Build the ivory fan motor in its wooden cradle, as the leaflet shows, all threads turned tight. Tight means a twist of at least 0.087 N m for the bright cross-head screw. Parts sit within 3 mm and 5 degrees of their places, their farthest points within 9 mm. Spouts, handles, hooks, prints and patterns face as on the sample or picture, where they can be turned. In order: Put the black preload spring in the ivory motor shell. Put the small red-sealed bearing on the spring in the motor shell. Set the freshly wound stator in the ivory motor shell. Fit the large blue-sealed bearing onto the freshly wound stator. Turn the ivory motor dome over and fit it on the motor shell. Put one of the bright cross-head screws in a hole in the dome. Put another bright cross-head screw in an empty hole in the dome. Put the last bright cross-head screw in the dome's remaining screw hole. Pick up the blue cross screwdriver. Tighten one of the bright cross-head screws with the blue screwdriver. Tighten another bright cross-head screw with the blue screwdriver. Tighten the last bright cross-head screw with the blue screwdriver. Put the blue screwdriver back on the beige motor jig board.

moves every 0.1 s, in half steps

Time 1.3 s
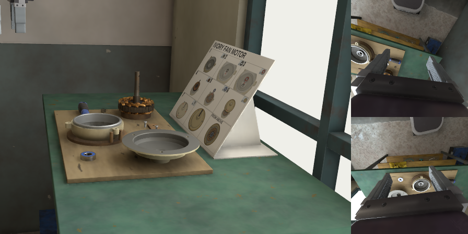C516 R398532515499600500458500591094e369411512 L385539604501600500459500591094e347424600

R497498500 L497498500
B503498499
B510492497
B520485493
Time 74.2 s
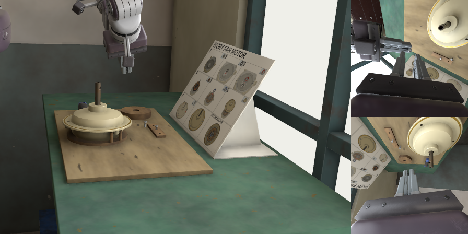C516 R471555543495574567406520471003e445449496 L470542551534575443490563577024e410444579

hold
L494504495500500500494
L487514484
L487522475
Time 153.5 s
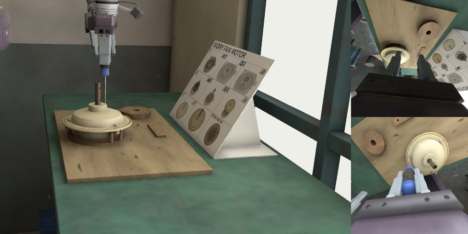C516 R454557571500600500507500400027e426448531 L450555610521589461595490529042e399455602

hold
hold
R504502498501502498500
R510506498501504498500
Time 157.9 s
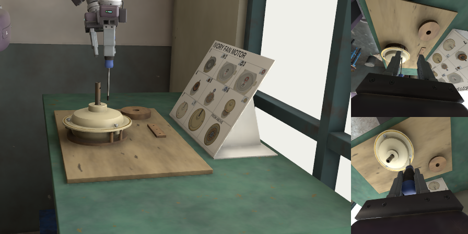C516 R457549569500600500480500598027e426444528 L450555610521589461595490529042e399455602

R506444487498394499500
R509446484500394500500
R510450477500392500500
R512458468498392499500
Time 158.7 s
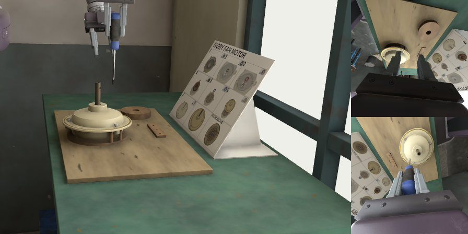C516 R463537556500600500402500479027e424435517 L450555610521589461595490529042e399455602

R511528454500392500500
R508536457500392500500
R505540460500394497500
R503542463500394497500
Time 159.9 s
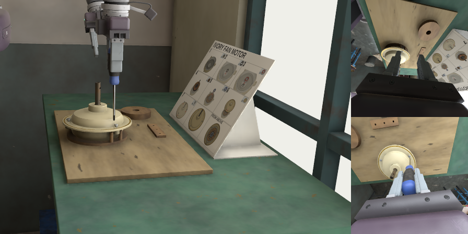C516 R464555539499600499535500406027e432441514 L450555610521589461595490529042e399455602

hold
R501502498
R503506500501502498500
R504506501501504498500
R504506501
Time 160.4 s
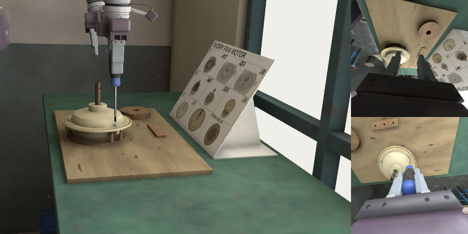C516 R465557539500600500534500406027e433442514 L450555610521589461595490529042e399455602

R501508498500506500500
R500512497500510500500
R498510499500528500500
R498506499500550500500
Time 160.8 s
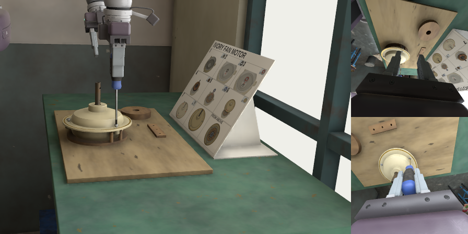C516 R466558539500600500523500403027e434443515 L450555610521589461595490529042e399455602

R500506497500578500500
R501506498502602501500
R503506497502614501500
R503506497500614500500
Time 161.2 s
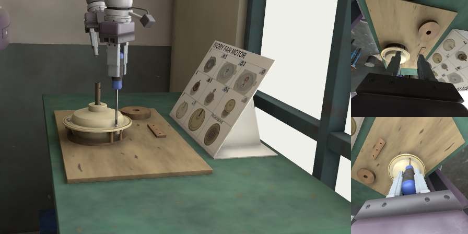C516 R466558539500600500457500410027e434443515 L450555610521589461595490529042e399455602

R501506496500614500500
R501506496500614500500
R501506496500616500500
R501504496499614502500
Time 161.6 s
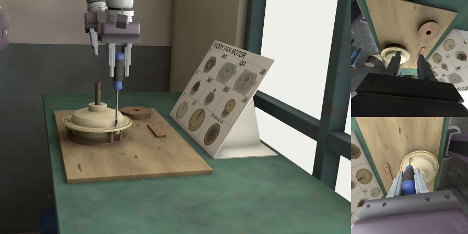C516 R467559539500600501404500473027e435443515 L450555610521589461595490529042e399455602

R500504494500614500500
R498504493500616500500
R498504493500616500500
R498504493499614502500
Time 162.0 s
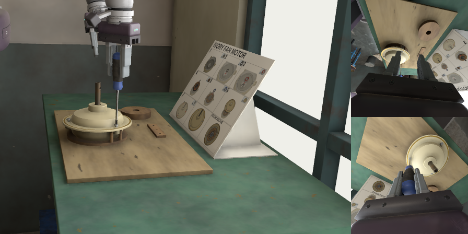C516 R467559539500600501416500554027e435443514 L450555610521589461595490529042e399455602

R497504495499614502500
R497504495499616502500
R495504496500614500500
R494504495500614500500
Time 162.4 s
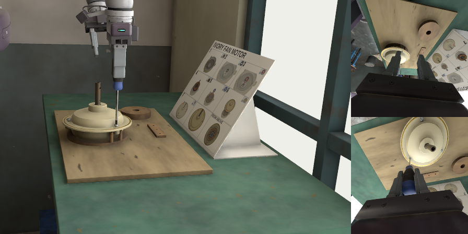C516 R467559538500600500485500599027e435443514 L450555610521589461595490529042e399455602

R495504496500614500500
R495504496500614500500
R496504499500614500500
R496504499500614500500
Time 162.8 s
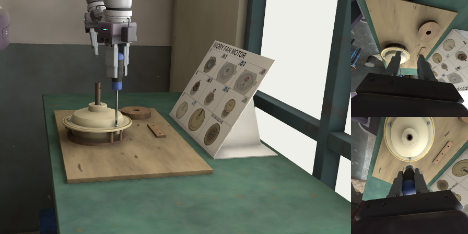C516 R466559538500600500564500577027e434443515 L450555610521589461595490529042e399455602

R496504499502614501500
R496504499502610501500
R496504499500584500500
R498504499500556500500
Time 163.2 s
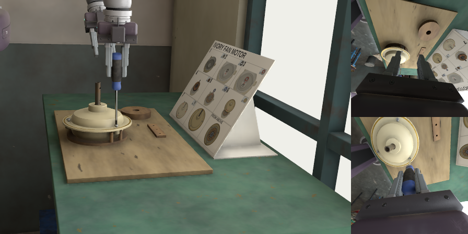C516 R466559538500600499599500513027e434443515 L450555610521589461595490529042e399455602

R498504499500542500500
R497504497500538500500
R497504497501538498500
R497504497501540498500
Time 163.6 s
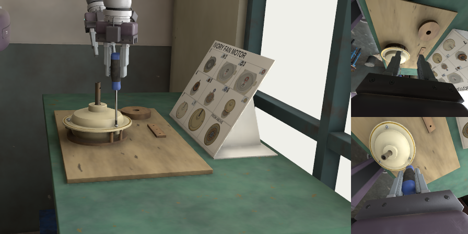C516 R466559539500600500599500483027e434443515 L450555610521589461595490529042e399455602

R498504499500546500500
R498504499500548500500
R498504499500532500500
hold
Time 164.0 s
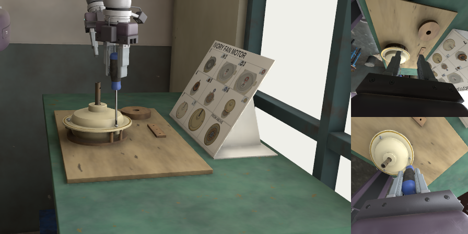C516 R465559539500600500589500455027e434443515 L450555610521589461595490529042e399455602

hold
R498496496
R498490496500496500500
R498486496500478500500
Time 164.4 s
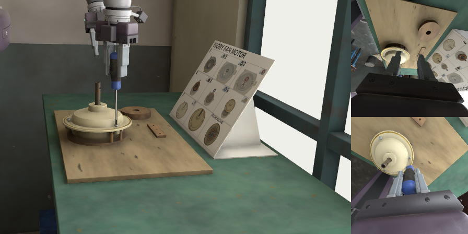C516 R466558539500600500589500455027e434443515 L450555610521589461595490529042e399455602

R498490496498452499500
R498494496500424500500
R498496496500402500500
R500498497500392500500
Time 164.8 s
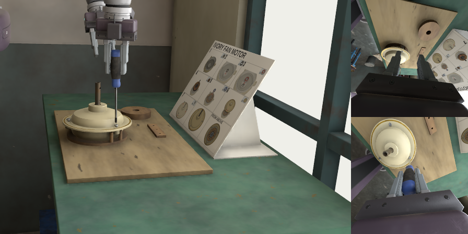C516 R466557538500600500600500505027e433442514 L450555610521589461595490529042e399455602

R500498497500388500500
R500498497500388500500
R500496497500390500500
R498498499500390500500
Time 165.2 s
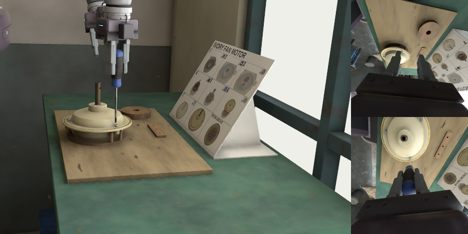C516 R466557538500600500564500577027e433442514 L450555610521589461595490529042e399455602

R500498500501388498500
R500498500501388498500
R500496500498390499500
R500496500498390499500
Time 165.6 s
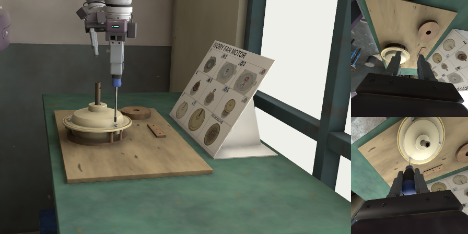C516 R466557538500600500487500599027e433442514 L450555610521589461595490529042e399455602

R499498502500388500500
R497498500500388500500
R497498500500388500500
R497498500500388500500
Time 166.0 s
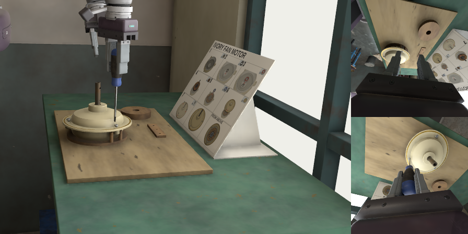C516 R466556539500600500418500557027e433442514 L450555610521589461595490529042e399455602

R496498502500390497500
R496498502500390497500
R496498502500388500500
R494496500500388500500
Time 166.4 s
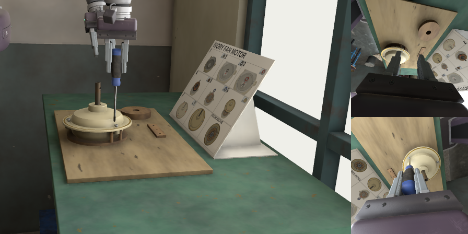C516 R465556540500600500402500479027e433442515 L450555610521589461595490529042e399455602

R496496499500388500500
R494498498501388498500
R494498498501392498500
R494498498498412499500
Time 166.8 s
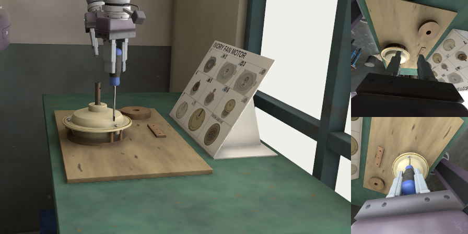C516 R465556540500600500449500414027e433441514 L450555610521589461595490529042e399455602

R496498499498436499500
R498498499500466500500
R498498499
hold
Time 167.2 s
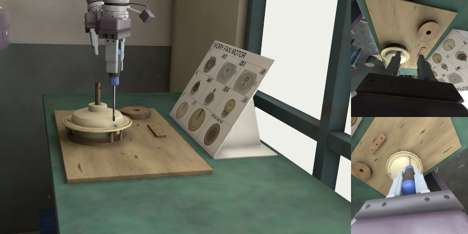C516 R464556540500600500477499403027e432441515 L450555610521589461595490529042e399455602

hold
R505502497
R510506495501504498500
R508510497501506498500
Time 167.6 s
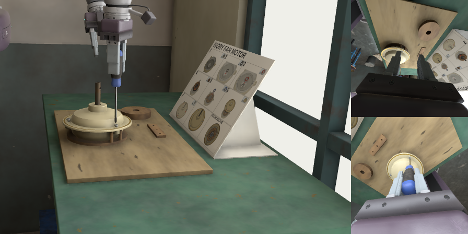C516 R466557539500600500475500403027e433442515 L450555610521589461595490529042e399455602

R503512497500512500500
R500508497500530500500
R500504497500552500500
R501504498500582500500
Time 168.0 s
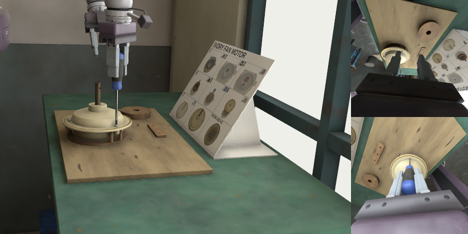C516 R466559539500600500448500414027e435443515 L450555610521589461595490529042e399455602

R503502497500606500500
R501502496500618500500
R502502494500622500500
R501502493500620500500
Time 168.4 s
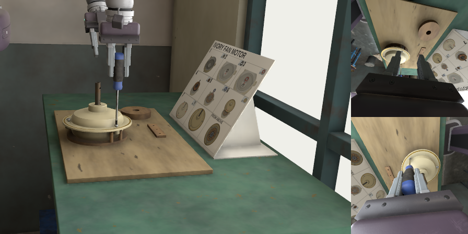C516 R467559539500600501401500484027e435443515 L450555610521589461595490529042e399455602

R500502494500620500500
R500502494498620499500
R498502493500620500500
R498502493500620500500
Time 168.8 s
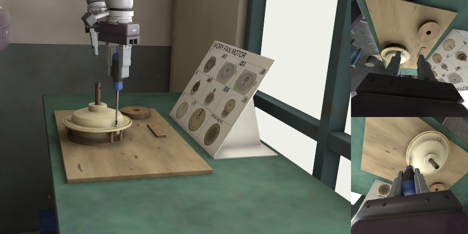C516 R467559539500600501425500567027e435443515 L450555610521589461595490529042e399455602

R497502495499620502500
R497502495499620502500
R495502496500620500500
R495502496500620500500
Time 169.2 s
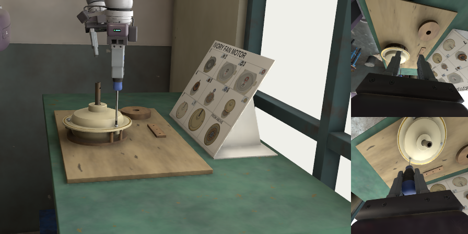C516 R467559538500600500504500600027e435443515 L450555610521589461595490529042e399455602

R495502496500620500500
R494502498500620500500
R494502498500620500500
R496502499502620501500
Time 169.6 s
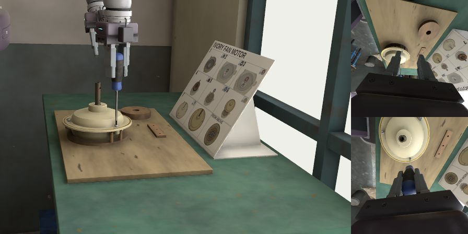C516 R466559538500600500580500560027e434443515 L450555610521589461595490529042e399455602

R496502499502622501500
R497502500502620501500
R497502500500616500500
R497502500500596500500
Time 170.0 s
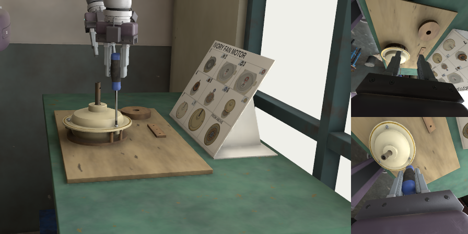C516 R466559539500600499598500478027e434443515 L450555610521589461595490529042e399455602

R498502499500570500500
R498502499500538500500
R497502497501514498500
hold
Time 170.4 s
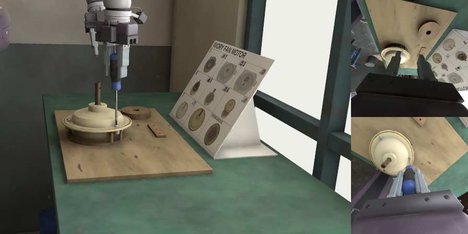C516 R465559539500600500589500455027e434443515 L450555610521589461595490529042e399455602

R500502497500500500500
hold
hold
R497496497
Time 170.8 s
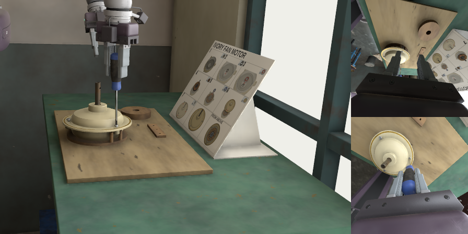C516 R466559539499600500589500455027e435443515 L450555610521589461595490529042e399455602

R497488497501494498500
R498486496500476500500
R498490496500452500500
R498494496500424500500
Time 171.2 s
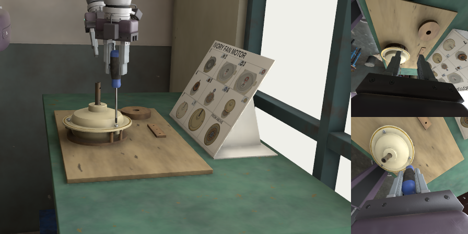C516 R466557538500600500598500479027e433442514 L450555610521589461595490529042e399455602

R498496496500402500500
R498498496500392500500
R498498496500388500500
R500498497500390500500
